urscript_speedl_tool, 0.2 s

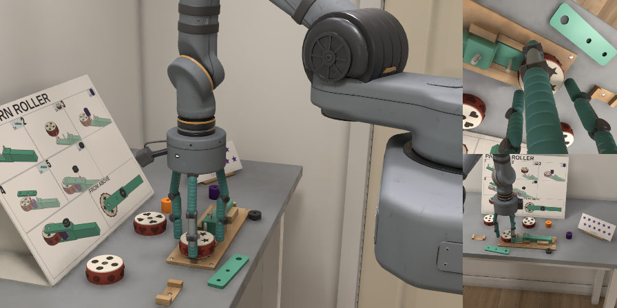R -55 482 973, 0 100 0, 81 0 -59, 74. Camera 519, 0 32 95, 100 -1 0

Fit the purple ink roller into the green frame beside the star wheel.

speedl(in_tool([0.008, -0.007, -0.120, 0.00, 0.00, 0.00]), a=5)
rq_move(107)
